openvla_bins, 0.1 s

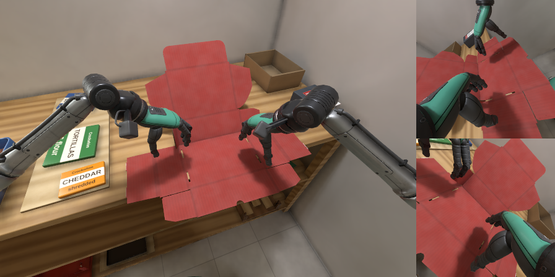R 132 27 526, 2 72 69, -48 -60 64, 96, tips 15 -12 123, 21 103 125, 4 107 126, -12 107 122, -28 104 103. L -100 23 508, 0 71 71, -86 36 -35, 72, tips 15 -2 124, 21 -88 125, 4 -91 125, -12 -92 122, -28 -95 107. Base. Head 3 43. Camera 1343, 0 -68 -73

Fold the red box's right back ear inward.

139 121 128 130 117 116 255 128 128 128 128 128 128 128 128 128 128 128 128 128 128 128 142 123 135 127 128 128 147 128 127 128 128 129 128 128 128 128 128 128 128 128 131 128 128 128 128 128 128
